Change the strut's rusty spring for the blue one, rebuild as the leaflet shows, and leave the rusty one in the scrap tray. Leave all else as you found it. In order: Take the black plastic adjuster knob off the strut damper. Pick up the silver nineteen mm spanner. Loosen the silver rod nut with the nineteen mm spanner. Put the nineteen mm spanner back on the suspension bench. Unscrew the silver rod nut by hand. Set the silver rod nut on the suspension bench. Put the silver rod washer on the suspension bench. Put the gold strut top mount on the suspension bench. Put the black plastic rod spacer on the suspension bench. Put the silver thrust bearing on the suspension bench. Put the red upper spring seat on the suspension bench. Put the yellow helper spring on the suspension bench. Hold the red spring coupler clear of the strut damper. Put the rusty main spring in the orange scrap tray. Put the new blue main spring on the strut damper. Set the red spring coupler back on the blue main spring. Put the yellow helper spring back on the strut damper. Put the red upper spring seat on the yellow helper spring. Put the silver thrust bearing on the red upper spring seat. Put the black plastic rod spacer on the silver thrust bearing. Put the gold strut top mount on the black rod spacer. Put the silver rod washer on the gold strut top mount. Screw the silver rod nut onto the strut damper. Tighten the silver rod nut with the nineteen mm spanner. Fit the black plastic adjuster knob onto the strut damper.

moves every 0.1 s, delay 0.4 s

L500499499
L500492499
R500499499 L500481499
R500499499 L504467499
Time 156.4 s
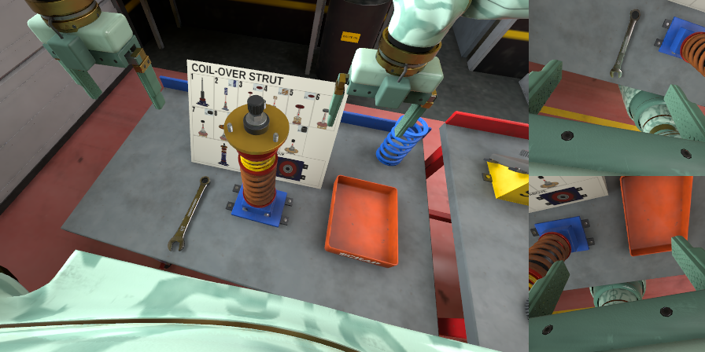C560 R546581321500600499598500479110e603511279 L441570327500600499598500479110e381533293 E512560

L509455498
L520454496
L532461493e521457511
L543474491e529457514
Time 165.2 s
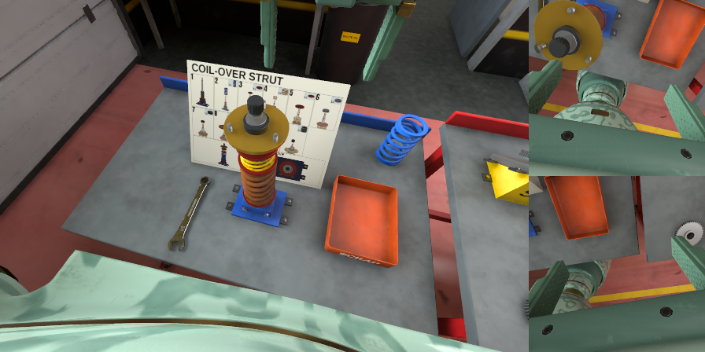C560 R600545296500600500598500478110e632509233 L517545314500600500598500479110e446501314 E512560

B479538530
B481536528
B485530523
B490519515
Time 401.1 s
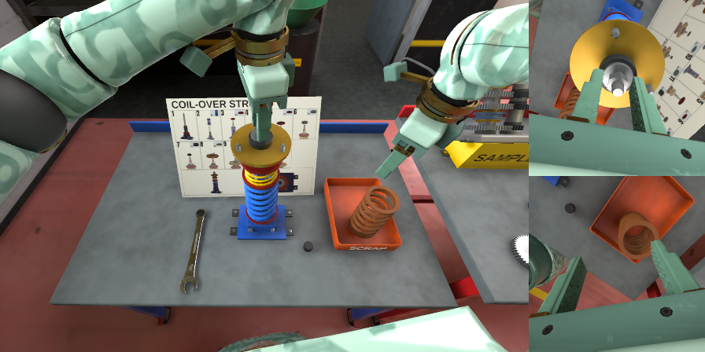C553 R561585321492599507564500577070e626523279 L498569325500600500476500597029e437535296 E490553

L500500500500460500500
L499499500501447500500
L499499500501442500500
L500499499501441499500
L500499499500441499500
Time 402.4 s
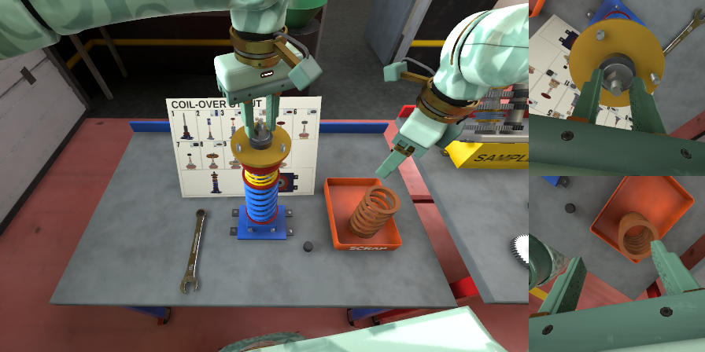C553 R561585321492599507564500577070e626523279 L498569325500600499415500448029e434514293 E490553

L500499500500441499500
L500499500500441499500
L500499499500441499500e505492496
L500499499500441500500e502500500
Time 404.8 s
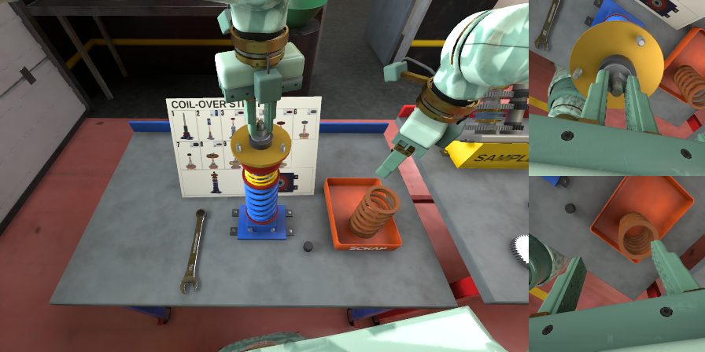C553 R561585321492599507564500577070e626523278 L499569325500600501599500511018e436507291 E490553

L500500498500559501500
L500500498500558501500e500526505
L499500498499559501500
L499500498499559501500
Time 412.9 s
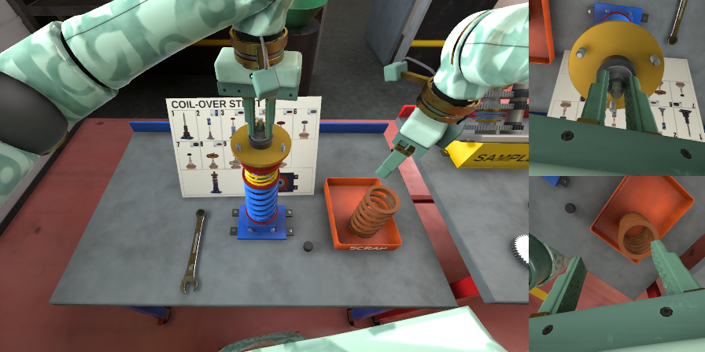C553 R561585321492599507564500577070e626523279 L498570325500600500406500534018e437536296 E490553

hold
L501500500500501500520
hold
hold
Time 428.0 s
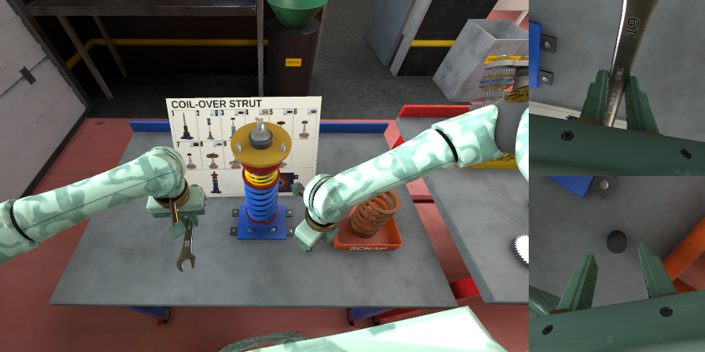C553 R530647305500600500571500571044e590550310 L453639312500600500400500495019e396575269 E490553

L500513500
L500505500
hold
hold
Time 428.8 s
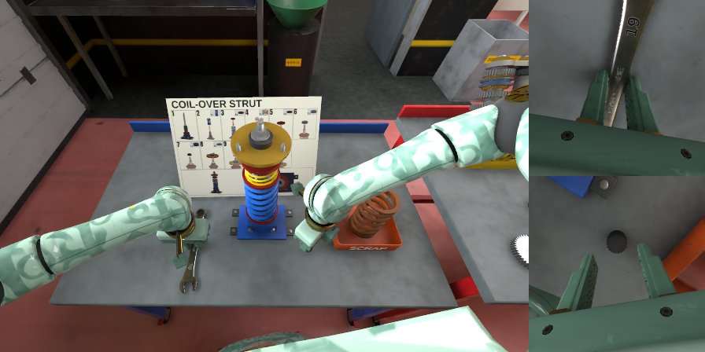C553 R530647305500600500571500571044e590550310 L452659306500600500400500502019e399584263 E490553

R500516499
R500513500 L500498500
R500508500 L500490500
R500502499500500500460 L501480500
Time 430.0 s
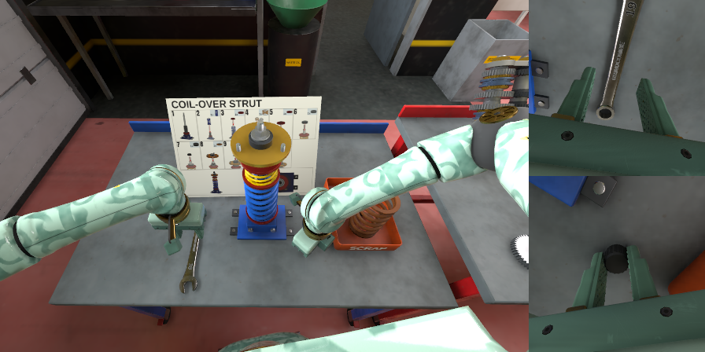C553 R530658305500600500571500571023e588558309 L452641309500600500400500502045e395576267 E490553

R500488500 L501488505
R500475500
R500460500500502500500
R499449500499505500500e509466503
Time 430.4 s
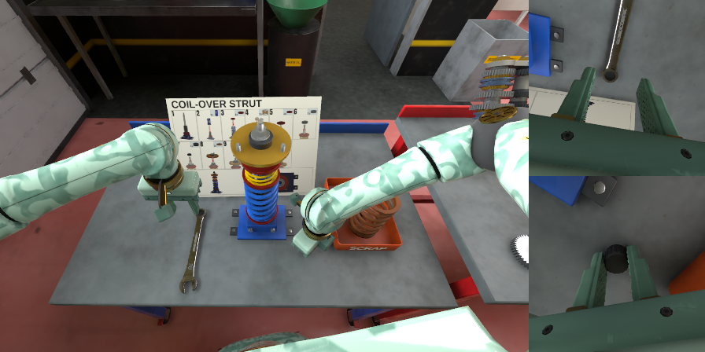C553 R530658305500600500571500571023e588558309 L452624317500600500400500502045e395567274 E490553

R498444500499508500500e507460503
R498444500499510500500
R498444500500511500500
R497443500500511499500
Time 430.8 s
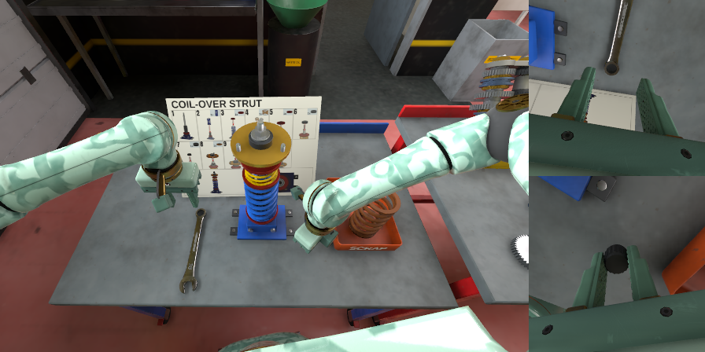C553 R530645305500600501572500569023e592548310 L452621318500600500400500502045e396565275 E490553

R497443500499512499500
R497444501499512500500
R496444502500512500500
R494443503500513500500
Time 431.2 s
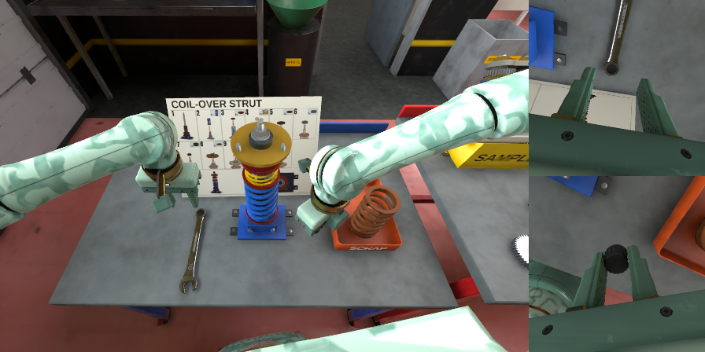C553 R530624305499600501580500560023e594535309 L452621318500600500400500502045e396565275 E490553

R490444504499514500500
R486445507499515500500
R482447510499513500500
R477450514500511500500
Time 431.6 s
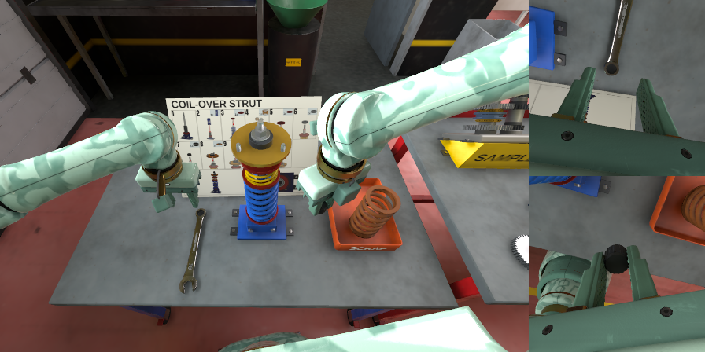C553 R528600306499600501589500545023e596518306 L452621318500600500400500502045e396565275 E490553

R471456518500511500500
R465462521500512500500
R462468524500511500500
R462473524500510500500
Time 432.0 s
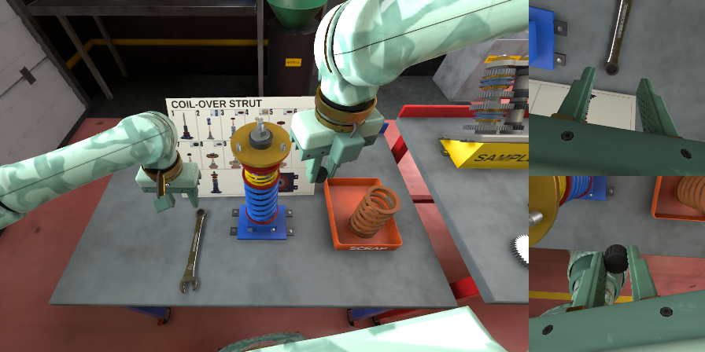C553 R523578309500600500596500526023e593503302 L452621318500600500400500502045e396565275 E490553

R469482519500509501500
R478493513501507501500
R488506508
R494514504
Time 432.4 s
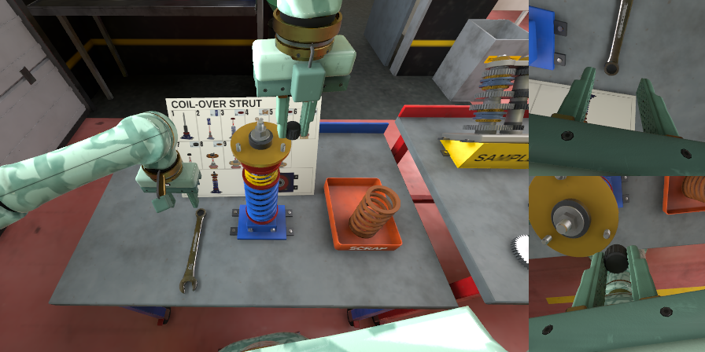C553 R507560319501600500600499508023e574491302 L452621318500600500400500502045e396565275 E490553

R498512501
hold
hold
hold
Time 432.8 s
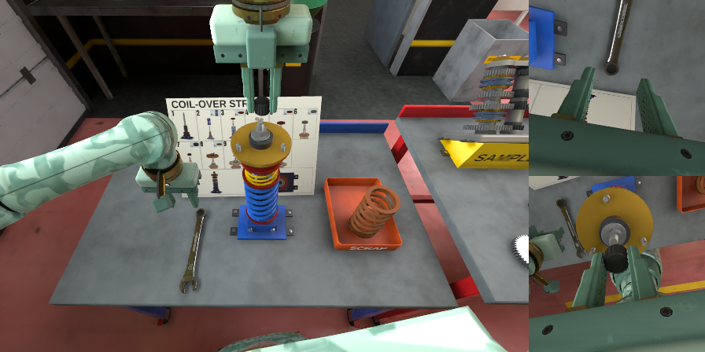C553 R499558324500600500600500500023e568491303 L452621318500600500400500502045e396565275 E490553

R501500500
R501503500
R501506500
R501507500
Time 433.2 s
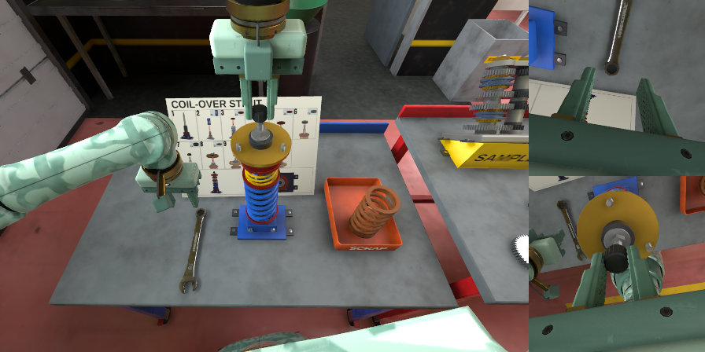C553 R499561324500600500600500500023e567493304 L452621318500600500400500502045e396565275 E490553

R500506500
R500506499
R500508499
R500507500
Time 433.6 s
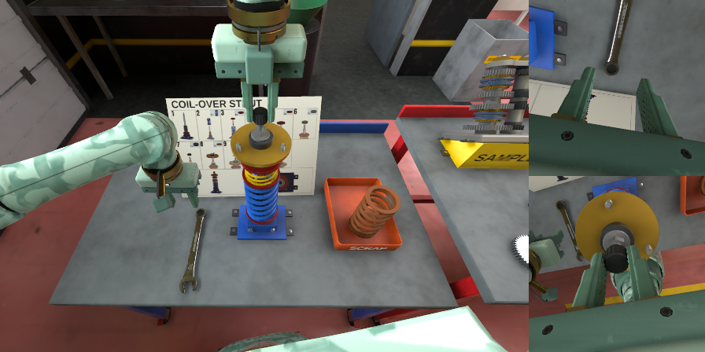C553 R499563325500600500600500500023e568493304 L452621318500600500400500502045e396565275 E490553

R500508500
hold
hold
R501507500
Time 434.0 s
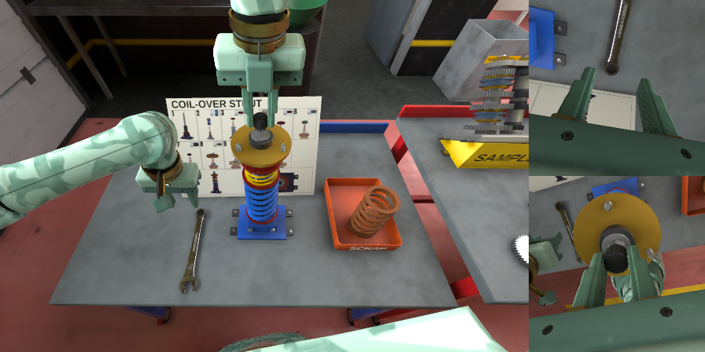C553 R499565325500600501600500500023e567495305 L452621318500600500400500502045e396565275 E490553

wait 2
R501504500
R501502500499501499500
R501499500
R501497500
hold
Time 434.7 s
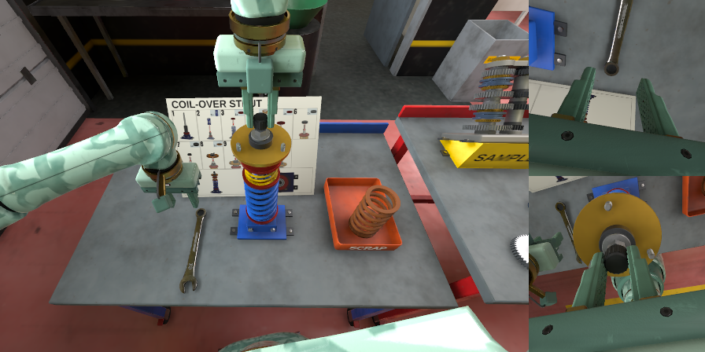C553 R499565325500600501600500500023e568495305 L452621318500600500400500502045e396565275 E490553

hold
R501498499
R501499499500500500537
hold
hold
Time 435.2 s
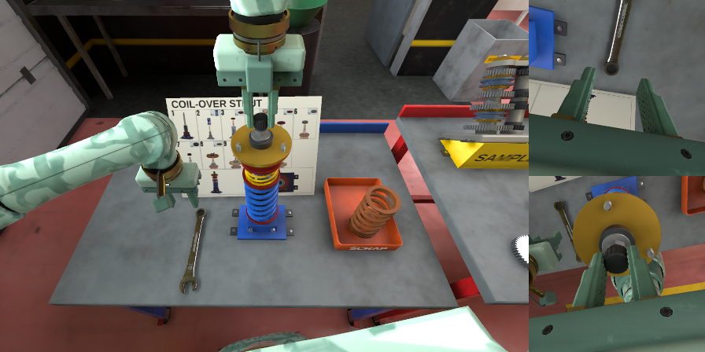C553 R499565324500600500600500500023e568495305 L452621318500600500400500502045e396565275 E490553

hold
R499498500
R500488500
R503477499
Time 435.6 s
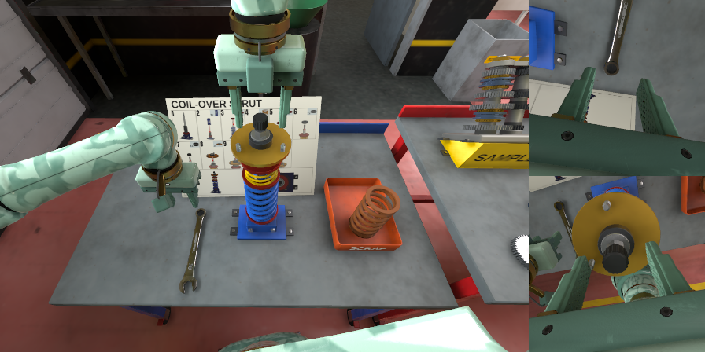C553 R499565324500600500600500500060e568495305 L452621318500600500400500502045e396565275 E490553

R511470497
R521469495
R535474494
R546481493
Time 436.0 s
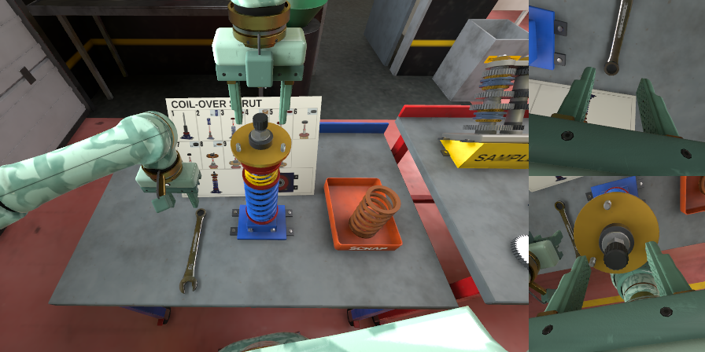C553 R499560324500600500600500500060e568493303 L452621318500600500400500502045e396565275 E490553

R552487491
R550489491
R541491492
R529494495
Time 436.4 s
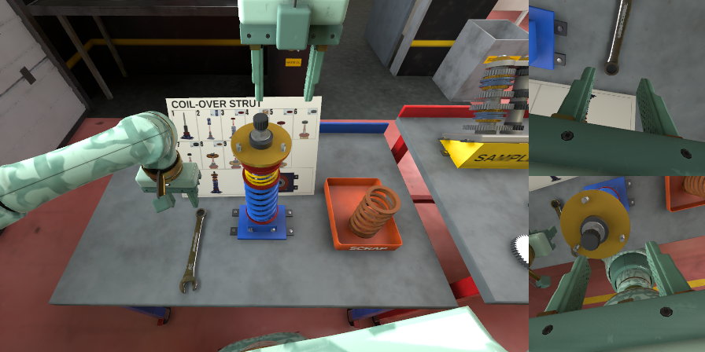C553 R510550323500600500600500500060e576489299 L452621318500600500400500502045e396565275 E490553

R515498497
R505499499
hold
hold
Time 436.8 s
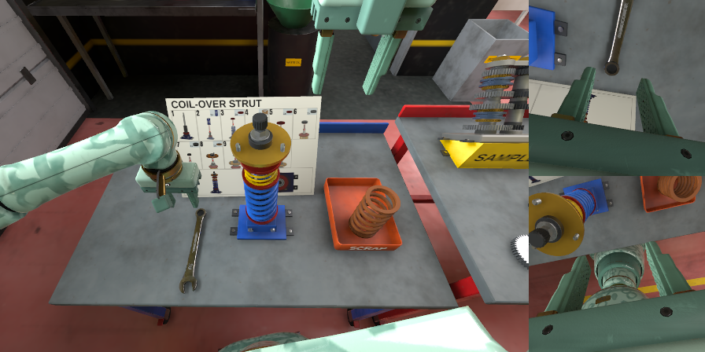C553 R529546320499600500600501500060e594489291 L452621318500600500400500502045e395565275 E490553

R501500499
hold
hold
hold
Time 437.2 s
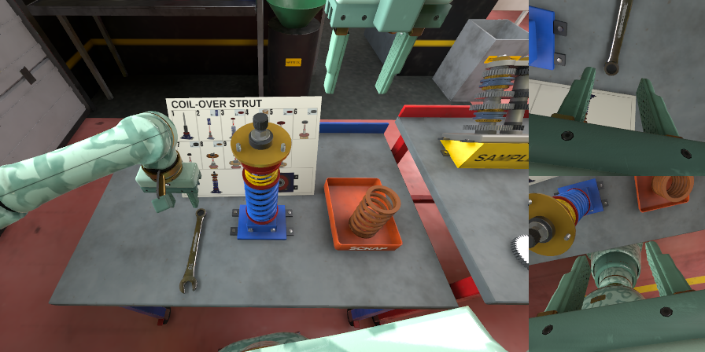C553 R531545319500600500600500500060e598490290 L452621318500600500400500502045e396565275 E490553

hold
hold
hold
hold
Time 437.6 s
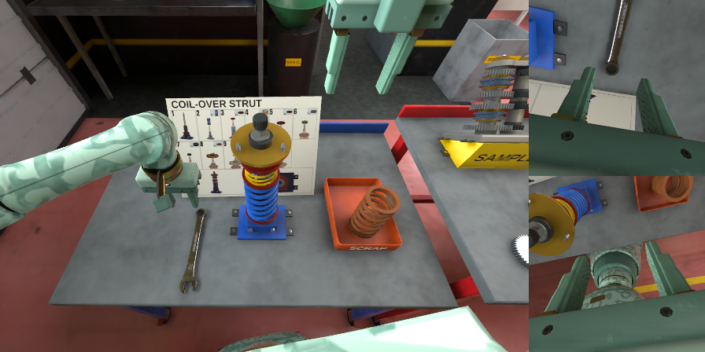C553 R531546319500600500600500500060e598490290 L452621318500600500400500502045e396565275 E490553

hold
hold
hold
hold
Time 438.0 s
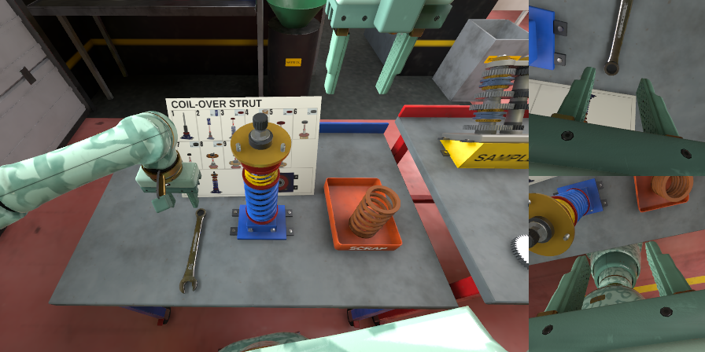C553 R531546319500600500600500500060e598490290 L452621318500600500400500502045e396565275 E490553

hold
hold
hold
hold
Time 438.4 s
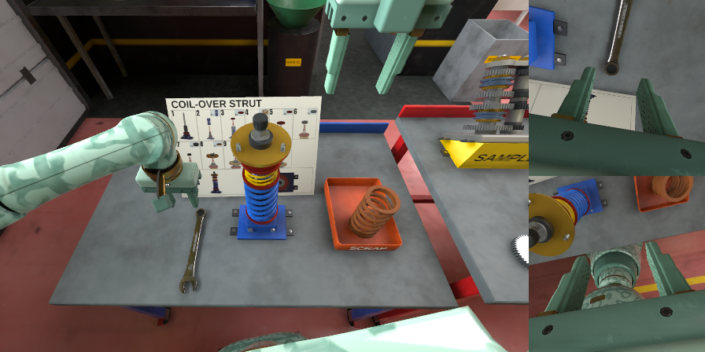C553 R531546319500600500600500500060e598490290 L452621318500600500400500502045e396565275 E490553

done
